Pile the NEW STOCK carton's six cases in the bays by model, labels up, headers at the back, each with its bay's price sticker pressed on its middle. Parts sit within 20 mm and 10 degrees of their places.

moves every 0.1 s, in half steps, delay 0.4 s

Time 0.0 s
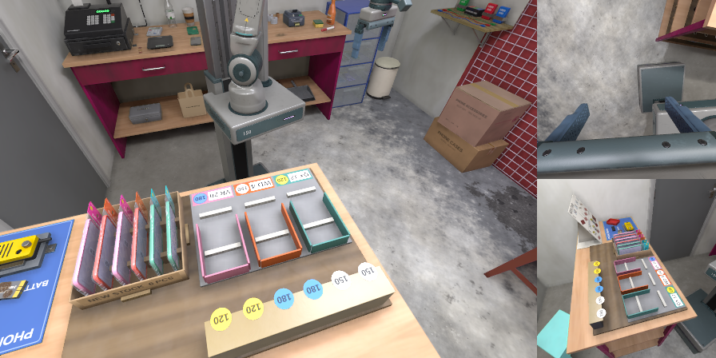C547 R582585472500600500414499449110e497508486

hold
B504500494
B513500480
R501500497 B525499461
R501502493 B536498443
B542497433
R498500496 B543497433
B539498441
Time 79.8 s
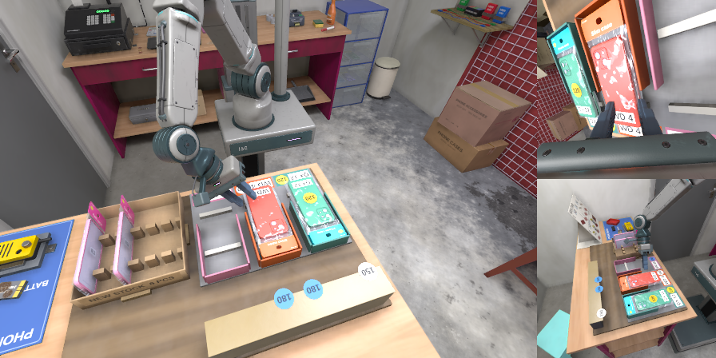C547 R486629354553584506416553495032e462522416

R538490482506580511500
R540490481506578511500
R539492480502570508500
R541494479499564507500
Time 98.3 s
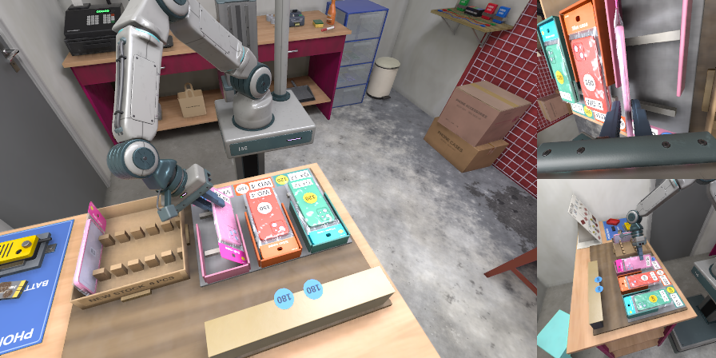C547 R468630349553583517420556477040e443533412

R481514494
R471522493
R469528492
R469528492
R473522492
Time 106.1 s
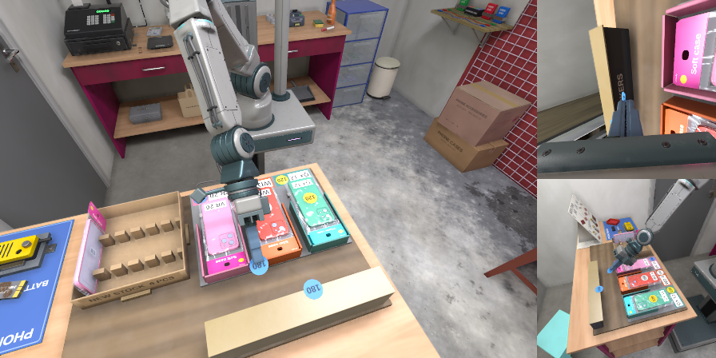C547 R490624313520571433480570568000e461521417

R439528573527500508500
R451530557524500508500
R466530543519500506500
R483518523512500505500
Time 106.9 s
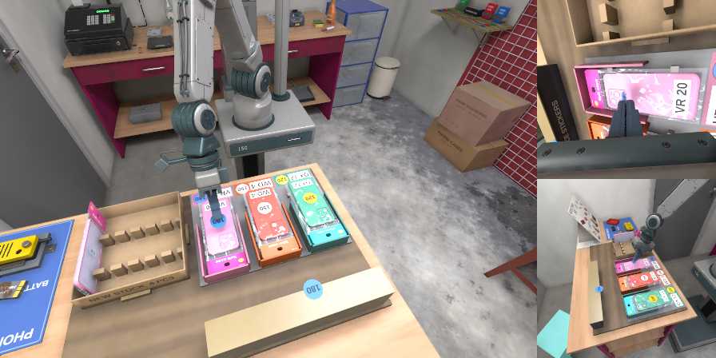C547 R468630341512592462474540588000e467515426

R501518506504500500500
R501526511511498503500
R499528512516498505500
R498524510523500506500
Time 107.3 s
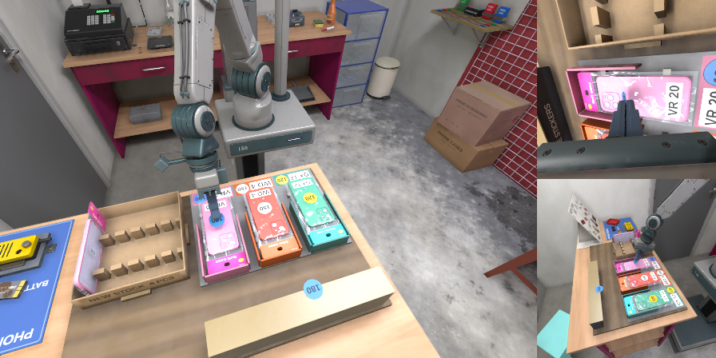C547 R467631342510593464473538589000e468515426

R497520508529500507500
R500514504532500510500
R500510504533500512500
R499508503531500511500
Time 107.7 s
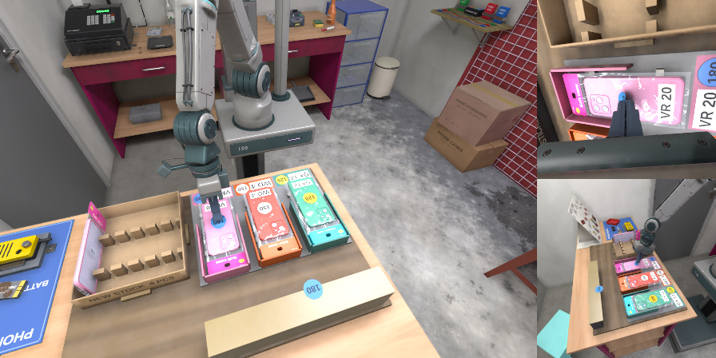C547 R467636344509596472472529591000e469517422

R498508501527500508500e507524462
R500508500519500506500
R499510498511500503514
R500510500
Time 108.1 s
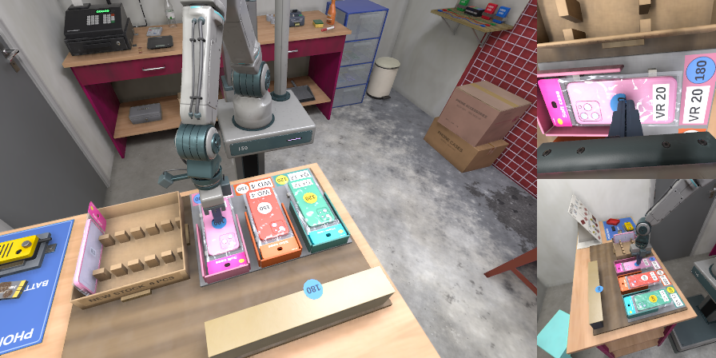C547 R467639345502600494471507595000e474520414

hold
hold
R499510503502500499514
R499510507
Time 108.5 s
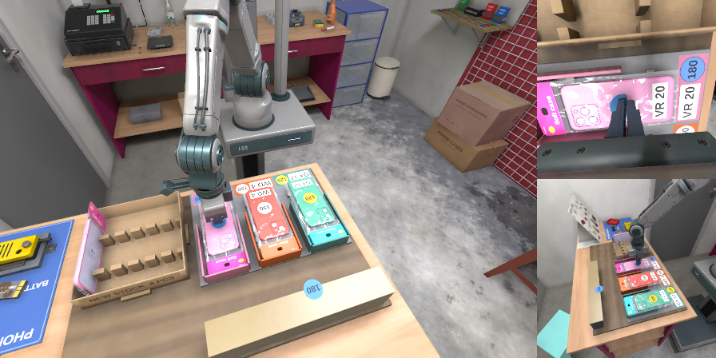C547 R466639345498600505471494596010e475524408

R500510504
R500502504497500499500
R500496504497500499500
R503492494495500498500
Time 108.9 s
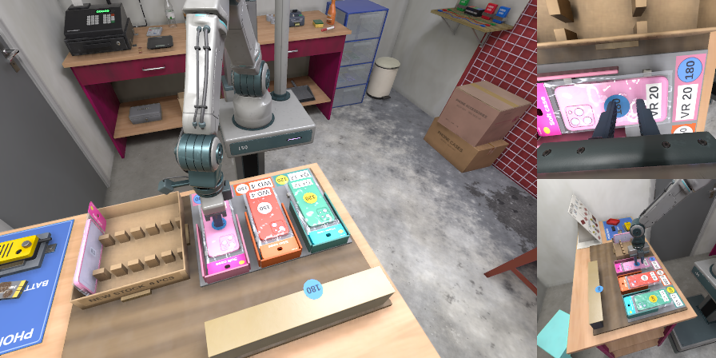C547 R466639346498600505471494596028e475524409

R504492486492500497500
R502494487
hold
hold
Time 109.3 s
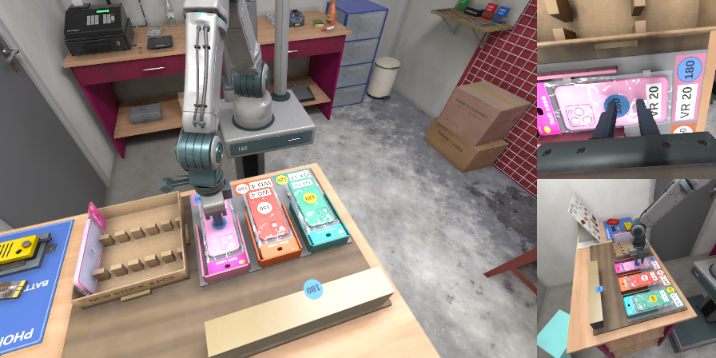C547 R466639346499600504471496596028e475523410

R500500500500500500472
hold
hold
hold
R500502500
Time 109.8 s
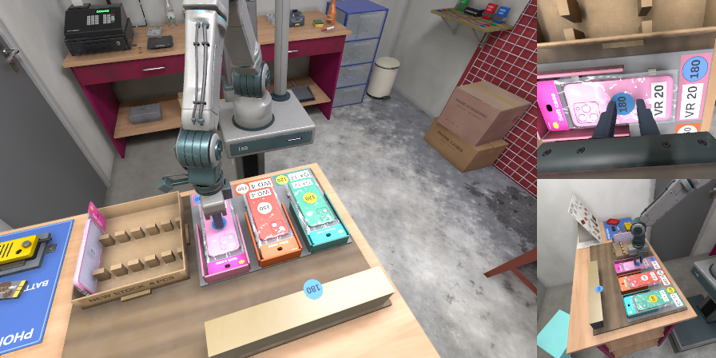C547 R467638344500600501471499596028e475522411

R500510500
R500520500
R500524500
R500526500
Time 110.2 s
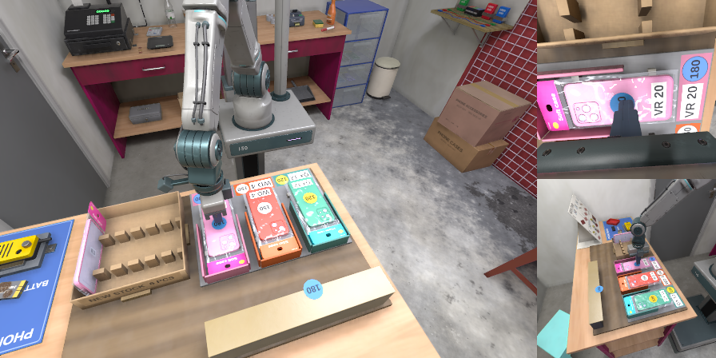C547 R467638344500600501471499596000e475522411

R498528501
hold
R500528500
hold
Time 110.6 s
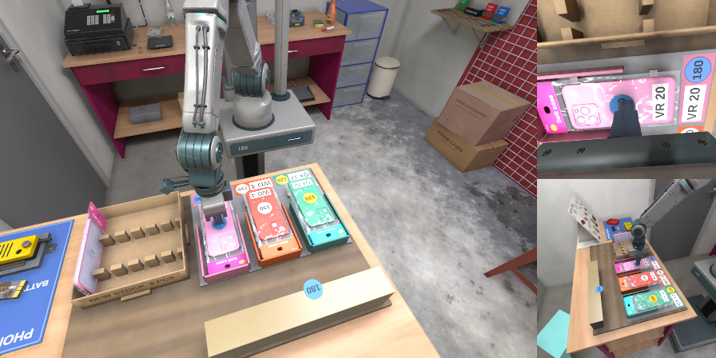C547 R467639344500600500471500596000e475523410

hold
R500504500
R497480499502502499500
R488452495500512500500
R477428490500524500526
R456414480500542500500
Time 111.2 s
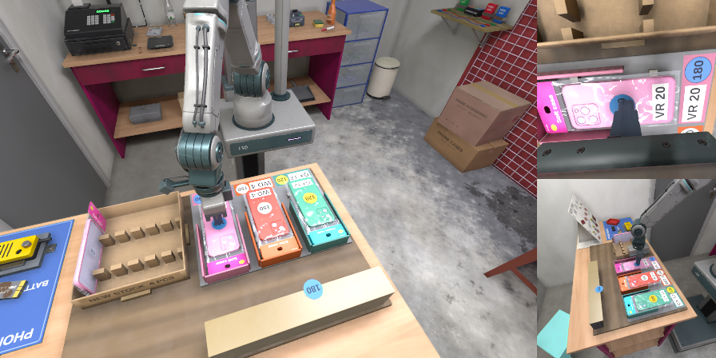C547 R467639344500600500471500596000e475523409

R434412469500558500500
R411424459500568500500
R395446451500572500500
R381470445500572500500
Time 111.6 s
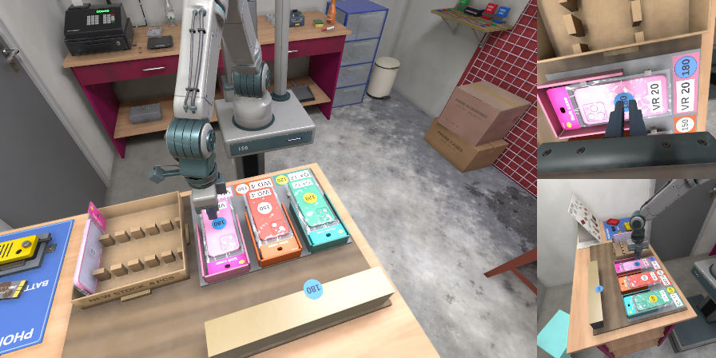C547 R464629343500600501482499598022e475521413

R375482443500572500500e453548445
R375494443498574501500e448560439
R374504442498576501500e445574434
R377516443500578500500e441590431
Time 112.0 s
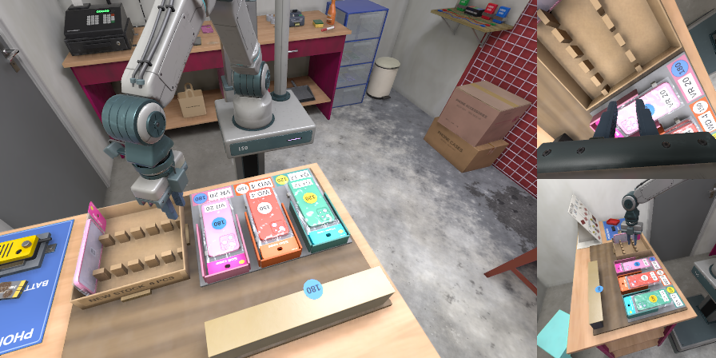C547 R445615334500600500529500596026e473522412

R382522442500578500500
R397522450500568500500
R420516460498552501500
R455506479498530501500
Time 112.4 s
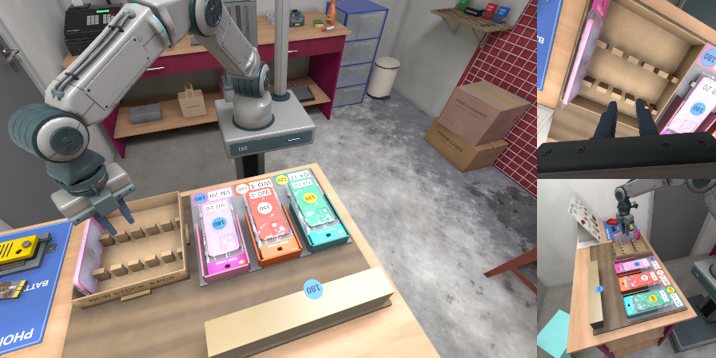C547 R420614323500600500573500568026e463534400

R483502493
hold
hold
hold
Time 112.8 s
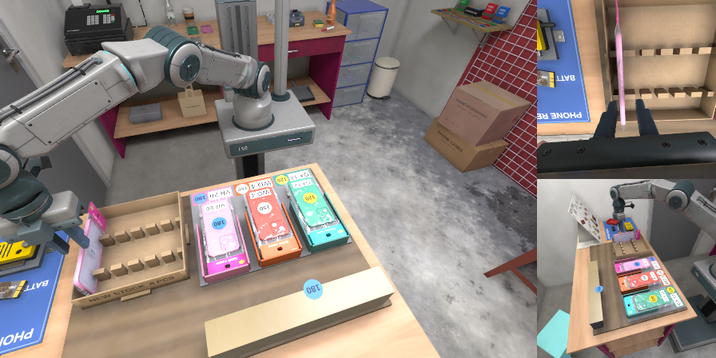C547 R401618314500600501595499531026e450554388

R499514498
R499530498499500503500
R499546498
R499548498
